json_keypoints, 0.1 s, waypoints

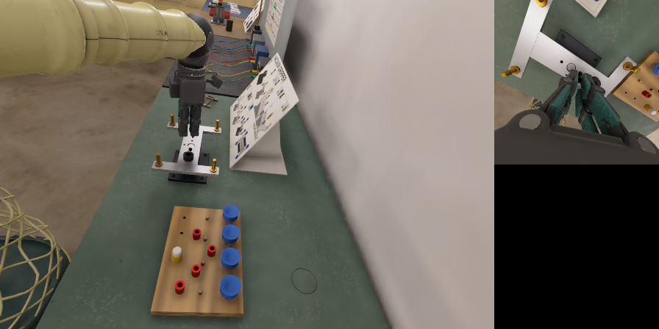R 753 24 1004, -1 -1 -100, 19 -98 1, 8. Camera 762 -584 1390, 21 75 -62, 98 -13 17
{"arm": {"points": [754.1, 25.0, 1124.0, 749.8, 37.8, 1003.9, 755.4, 9.8, 1004.1]}}

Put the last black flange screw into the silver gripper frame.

{"arm": {"points": [755.4, 58.8, 1096.7, 749.8, 67.7, 976.8, 758.6, 49.7, 976.7]}}
